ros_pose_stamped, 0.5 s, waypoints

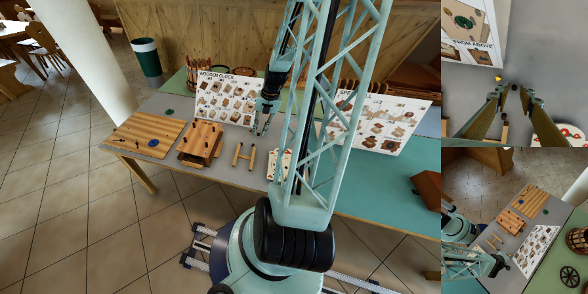R 499 -367 33, 0 0 -100, -72 -69 0, 34. Base. Head -30 50. Camera 46 172 671, 55 -32 -77, -50 -87 0
pose: {position: {x: 0.4989, y: -0.3667, z: 0.0326}, orientation: {x: -0.920, y: 0.392, z: 0.001, w: 0.000}}
gripper: {position: 0.0335}
base: {forward: 0.0000, left: 0.0000, turn_left: 0.000}
head: {pan: -0.520, tilt: 0.881}

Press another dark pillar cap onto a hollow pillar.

pose: {position: {x: 0.4995, y: -0.3665, z: 0.0188}, orientation: {x: -0.920, y: 0.393, z: -0.001, w: -0.004}}
base: {forward: 0.0001, left: -0.0001, turn_left: 0.000}
